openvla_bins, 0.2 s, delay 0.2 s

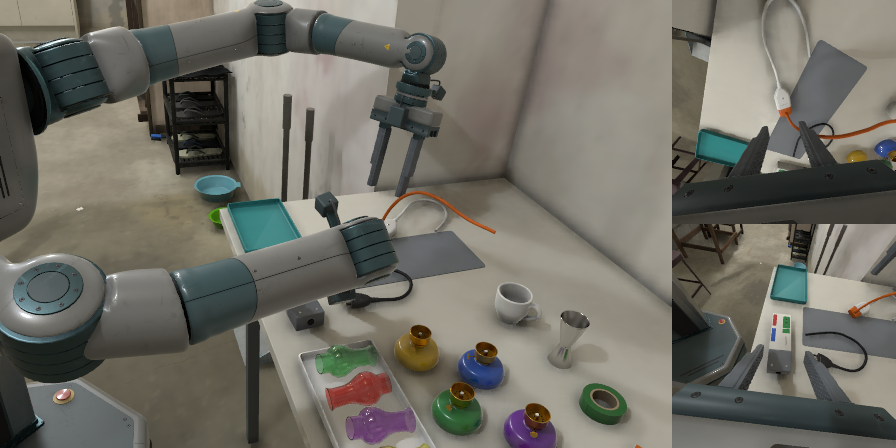R -39 103 933, -28 27 92, 94 -13 32, 74. L 102 -77 1150, -23 92 31, 80 37 -48, 55. Camera 648, 8 -85 -52

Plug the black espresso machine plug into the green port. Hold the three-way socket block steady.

128 128 128 127 126 128 148 121 145 107 125 149 142 110
